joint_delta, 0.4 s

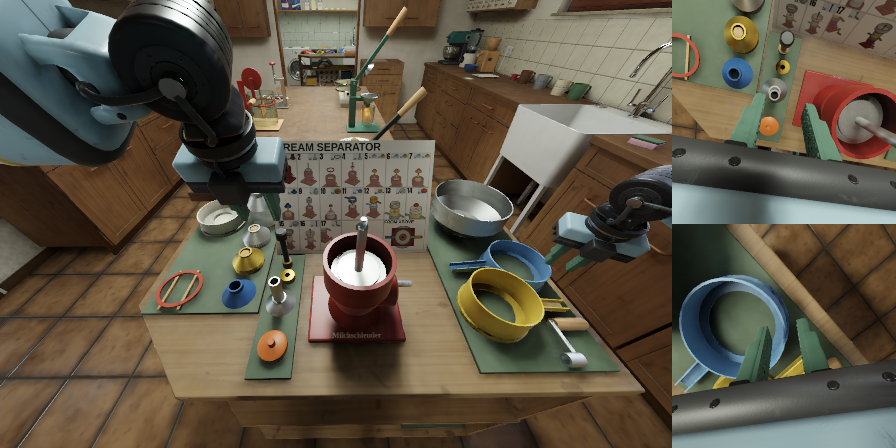R joints 129 73 -105 94 -96 78 52, 523 -503 891, 15 -10 -98, -50 -86 1, 28. L joints 144 34 -91 112 -83 92 79, 481 118 1068, 29 1 -96, 1 -100 -1, 40. Torso joints 378. Base. Head 0 42. Camera 208 0 1287, 74 0 -67, 0 -100 0

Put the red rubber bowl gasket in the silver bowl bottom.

R499500500500500500500500 L454649456593403449449516 B500500500
